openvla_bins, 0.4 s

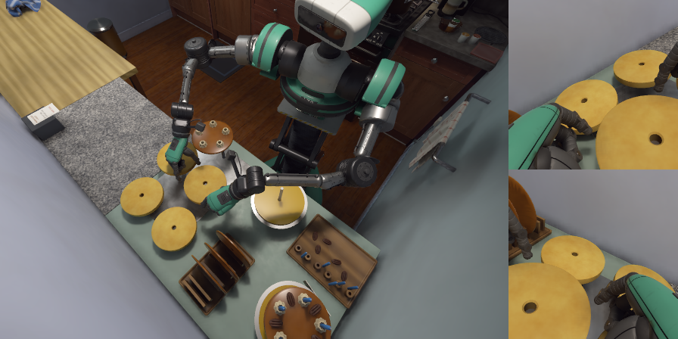R -246 6 875, 25 66 71, -60 68 -42, 56, tips 15 -1 125, 15 95 126, 6 43 74, -10 40 66, -22 39 60. L -137 105 820, -24 20 95, 83 -47 30, 56, tips 15 2 124, 15 -96 126, 7 -44 75, -10 -40 66, -21 -39 59. Base. Camera 887, 1 -50 -87

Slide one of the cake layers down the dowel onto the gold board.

136 138 129 128 128 128 148 128 128 128 128 128 128 128 128 128 128 128 128 128 128 128 121 124 138 128 128 128 149 128 128 128 128 128 128 128 128 128 128 128 128 128 128 128 128 128 128
